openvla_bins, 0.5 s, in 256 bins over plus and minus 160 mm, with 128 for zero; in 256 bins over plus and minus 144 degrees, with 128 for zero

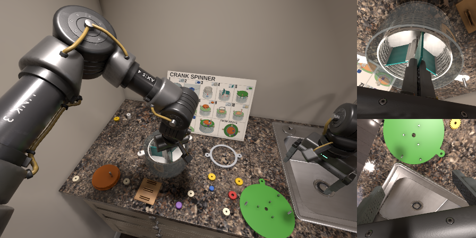R 377 159 499, 0 72 69, -54 -58 61, 110. L -36 113 660, -13 46 88, -93 25 -27, 2. Base. Camera 673, 0 -72 -69

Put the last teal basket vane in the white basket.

128 128 128 128 128 128 255 128 149 148 128 128 128 0 128 128 128
